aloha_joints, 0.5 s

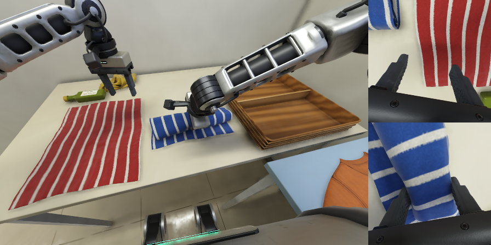R joints 112 29 -122 123 -116 63 7, 431 -88 46, 46 4 -89, 88 8 46, 59. L joints 92 29 -79 80 -88 103 38, 505 144 143, -3 -2 -100, 23 97 -2, 65. Torso joints 321. Base. Head -9 49. Camera 118 -12 391, 65 -10 -75, -15 -99 0
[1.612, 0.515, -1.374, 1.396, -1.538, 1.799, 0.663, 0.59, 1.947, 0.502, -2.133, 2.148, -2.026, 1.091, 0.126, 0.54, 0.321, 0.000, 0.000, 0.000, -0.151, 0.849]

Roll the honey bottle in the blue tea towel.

[1.658, 0.408, -1.429, 1.269, -1.457, 1.794, 0.363, 0.64, 1.901, 0.486, -2.204, 2.322, -2.491, 1.264, 0.466, 0.45, 0.318, 0.000, 0.000, 0.000, -0.152, 0.849]
